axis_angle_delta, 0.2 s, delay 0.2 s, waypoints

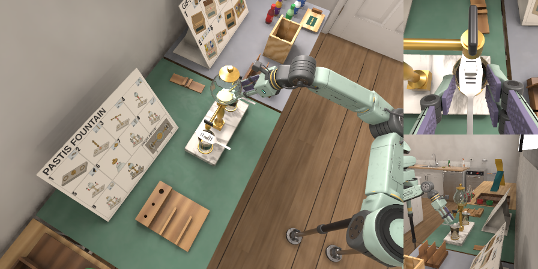R 687 -367 158, 59 -9 -80, -15 -99 1, 36. Base. Camera 668 232 961, 11 -42 -90, -94 -34 4

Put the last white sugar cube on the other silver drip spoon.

position: -8.4 1.2 7.5; rotation: 0.56 0.78 0.27 0.2; gripper: 6.0
base: 0.0 0.0 0.0
